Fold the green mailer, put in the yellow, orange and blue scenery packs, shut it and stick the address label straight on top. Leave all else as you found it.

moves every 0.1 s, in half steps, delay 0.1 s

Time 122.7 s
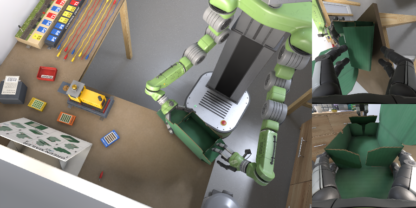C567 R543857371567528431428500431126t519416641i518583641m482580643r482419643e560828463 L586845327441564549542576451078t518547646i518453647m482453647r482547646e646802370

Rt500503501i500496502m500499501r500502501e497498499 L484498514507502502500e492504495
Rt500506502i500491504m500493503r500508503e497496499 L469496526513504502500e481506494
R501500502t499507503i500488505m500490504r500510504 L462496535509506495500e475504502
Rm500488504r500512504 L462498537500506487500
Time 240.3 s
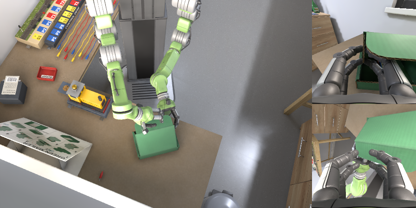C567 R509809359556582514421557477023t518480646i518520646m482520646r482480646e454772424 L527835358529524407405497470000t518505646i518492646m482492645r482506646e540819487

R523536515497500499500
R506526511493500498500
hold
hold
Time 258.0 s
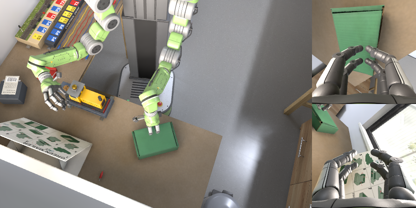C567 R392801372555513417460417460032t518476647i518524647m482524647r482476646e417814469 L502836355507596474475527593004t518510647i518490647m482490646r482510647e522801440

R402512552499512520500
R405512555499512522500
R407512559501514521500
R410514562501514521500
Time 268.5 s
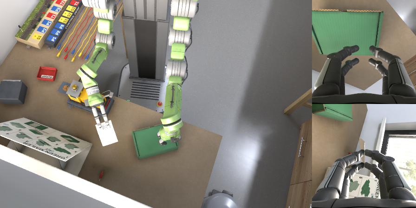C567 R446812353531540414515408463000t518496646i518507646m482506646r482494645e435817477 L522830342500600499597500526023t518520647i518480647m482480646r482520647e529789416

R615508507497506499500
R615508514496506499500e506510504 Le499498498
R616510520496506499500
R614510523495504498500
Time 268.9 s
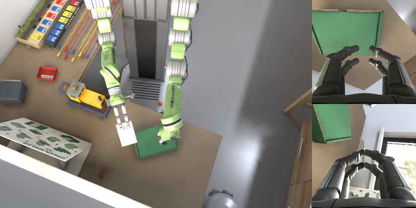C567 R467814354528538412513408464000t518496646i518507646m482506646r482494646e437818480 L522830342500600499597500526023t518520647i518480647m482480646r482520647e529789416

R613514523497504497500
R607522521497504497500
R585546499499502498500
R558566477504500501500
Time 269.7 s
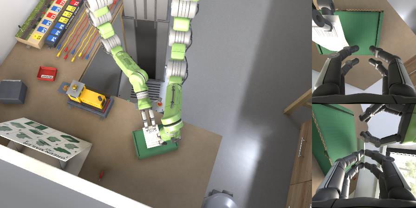C567 R499826354525537411510407464000t518496646i518507646m482506646r482494646e442819474 L522831341500600499597500526023t518520647i518480647m482480646r482520647e529789416

hold
hold
R496500499
L496498501
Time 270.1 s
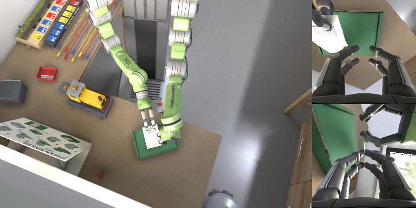C567 R498826355525537411510407464000t518496646i518507646m482506646r482494646e442819474 L522830342500600499597500526023t518520647i518480647m482480646r482520647e529789416

R496500501
hold
L499498504
hold
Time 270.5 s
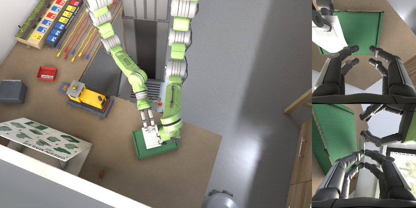C567 R498826354525537411510407464000t518496646i518507646m482506646r482494646e442819474 L521830342500600499597500526023t518520647i518480647m482480646r482520647e529789416

R499506498502500499500e501484497
R503522490507500502500e507484489
R502532489512500504500
R501536497519500506500
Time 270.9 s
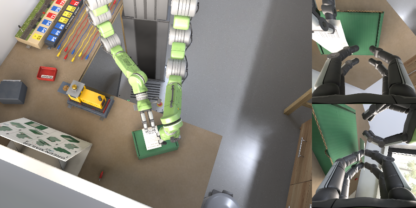C567 R498829353524540412511409461000t518496646i518507646m482506646r482494646e442817474 L521830342500600499597500526023t518520647i518480647m482480646r482520647e529788417

R499526503521500505500 L484502497
R498526507518500504500 L455514493
R496524508514500503500 L430524489
R496524508510500503500 L421530488
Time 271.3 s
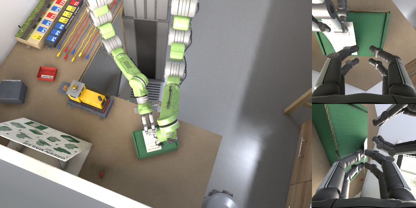C567 R498836353523552418514415450000t518496646i518507646m482506646r482494646e444816470 L516833340500600499597500526023t518520647i518480647m482480646r482520647e527788416

R496522508507500502500 L430532493
R498522507 L449534506
R498518507 L469534513
L483530512
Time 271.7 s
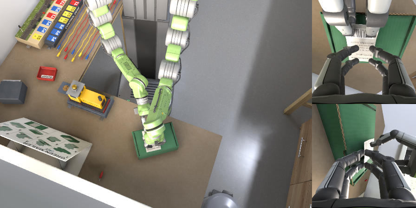C567 R497841354522556420515417446000t518496646i518507646m482506646r482494646e444816470 L503840340500600499596500526023t518520647i518480647m482480646r482520647e521789414

L493526509
L498524505
L499524504
L499524504i500499500
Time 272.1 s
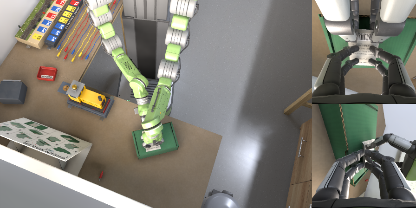C567 R497842355522556420515417446000t518495647i518507646m482506646r482495646e444816470 L502843341501600498596500526023t519520647i518481646m482480646r482520646e520791416

hold
hold
Rt500506497i500490495m500491496r500505498 Lm500500501r500500501
R499500504499498498500t500501500i500499500m500499500r500501500
Rt500499500i500501500m500501500r500499500
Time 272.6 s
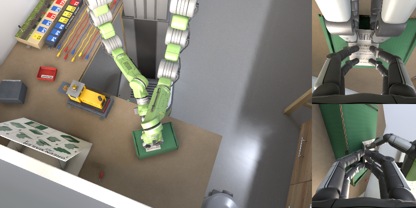C567 R497842355522556420515417446000t518495647i518507646m482507647r482495646e444816470 L502843341501600498596500526023t519520647i518481646m482480646r482520646e520791416

R498498507499496498500t500498500i500501500m500501500r500498500 Li500498501
R497498510t500498499i500502499m500501499r500497499
R496498512500494500500t500498499i500503499m500502499r500496499 Lt499500500
R495498515500494500500t500492499i500508500m500507499r500490500
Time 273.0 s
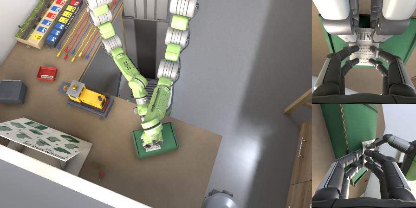C567 R497841355524556421516417446002t518491648i518509646m482509647r482493646e444817470 L501843341501600498597500526024t519520647i518480646m482480646r482520646e520791416

R493498517500494500500t500492499i500506501m500508500r500488500
R493500522500494500500t500494498m500506500r500488500
R493502522500494500500t500499499m500501500r500489499
R493504522500494500500t500501500r500489499 Lm500498502r500500502
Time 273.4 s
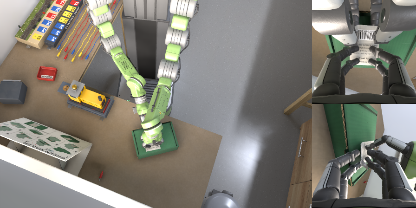C567 R497840356528555421519417448016t518483646i518515647m482517647r482488647e443817472 L501843340500600497597500526023t518520646i518480646m482481646r482520646e520791416

R493504522502494499500t500502501r500489499
R491504522503494501500r500489499 Lm500497502
R492504524503494501500r500489499 Lt500501501
R491504527503494501500r500489499 Li500497502m500496502r500503503
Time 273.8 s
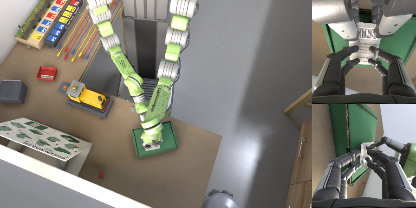C567 R497840358531555423521417449014t518485647i518515647m482516646r482485647e441817474 L501843340500600497597501526023t518520646i518480646m482482646r482518646e520791416

R491504527502492499500 Lt501501501
R491504522 Lm500495502r500505503
Rr500493499 Lt500502500r500506502
Lr500508502
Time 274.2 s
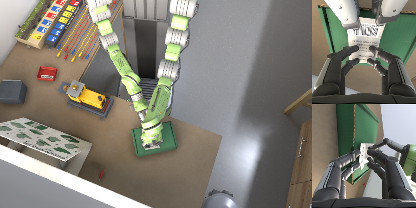C567 R495840362535555425523417450014t518485647i518515647m482515646r482481645e439817477 L501843340500600497597501526023t519519647i518480647m482481647r482516647e520791416

Rr500496501 Li500497501
Rr500497502 Lr500509502
R501502502500498500500r500498502 Lm500495501
R498500505500496500500r500498502 Lt500501501r500510502
R498500507500494500500r500499502
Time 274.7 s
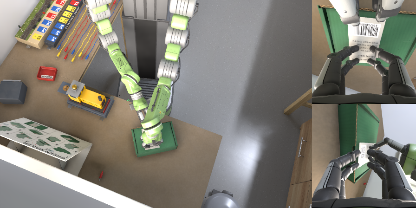C567 R495840363535556425523417450014t518485647i518515647m482515646r482480646e439817478 L501843340500600497597501526024t518521646i518481647m482481646r482517646e520791416

R498500507500494500500 Lt500501501r500510503
R499500504r500500501
Rr500501501 Lr500510503
Rr500503500 Li500496501m500495502
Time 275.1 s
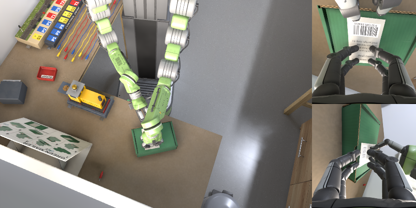C567 R495840364538556426525417450014t518485647i518515647m482515646r482480647e438817479 L501843340500600497597501526024t518520647i518480647m482480646r482519646e520791416

Rr500505499
hold
Lr500510503
Lr500511503
R503502497
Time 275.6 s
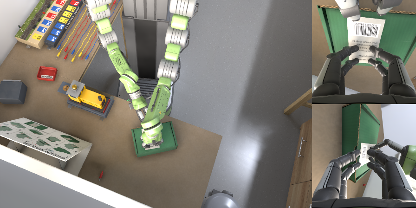C567 R495840364538556426525417450014t518485647i518515647m482515646r482484647e438817479 L501843340500600497597501526024t518520647i518480646m482480646r482519646e520791416

hold
Lr500511503
hold
hold
R488492521500488500500 L500504513t500506501i500491501m500491502r500516502
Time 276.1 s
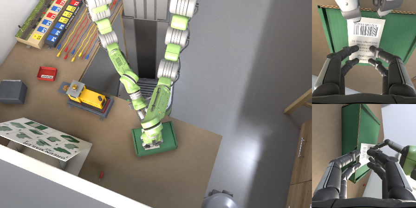C567 R495840364538556426525417450014t518485647i518515647m482515646r482484647e438817479 L501843340500600497597501526024t518520647i518480646m482480646r482519646e520791416

R476482540500478500500 L495486523502504499500t500507501m500490502r500517502
R465468544500476500500 L489476536t500505500m500491501r500515502
R459458538500480500500 L487470547500504500500t500500499i500501499m500498499r500503500
R454454531500482500500 L487484553i500503499m500503499r500492499
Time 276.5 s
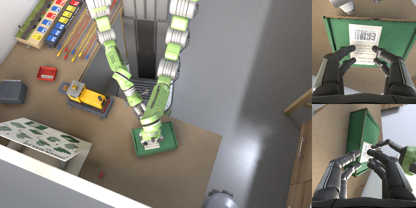C567 R491837369546556431531417453014t518485647i518515647m482515646r482484647e436817484 L500841344500600498597500524038t518526647i518472647m482471648r482534648e519792419

R456458526500484500500 L489502551m500505499r500490499
R472474516 L494520532t500499500i500502500r500492499
R489492506 L498530511
L501532502r500498499
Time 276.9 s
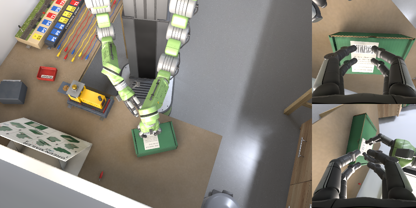C567 R483829375553556436535417457014t518485647i518515647m482515646r482484647e435816488 L498840353500600497597500523034t518525646i518475647m482475647r482527647e520796426

L501526502
L501518504r500499500
L501518504
hold
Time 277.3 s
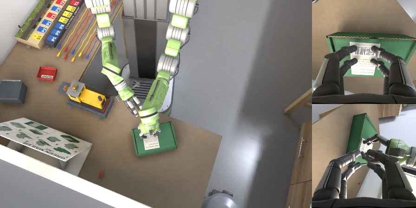C567 R483829375553556436535417457014t518485647i518515647m482515646r482484647e435815488 L498843353500600497597500524032t518524647i518476646m482476646r482525646e520797427

hold
Rt500495500i500506500m500505500r500495500 L501500504t500507500i500493500m500493500r500505500
Rt500489500i500511500m500511500r500490500 L503480503t500514500i500485500m500486500r500513501
Rt500486500i500514500m500514500r500486500 L508454504t500516500i500481500m500479500r500520500
L517434505t500510500i500489500m500488500r500512500
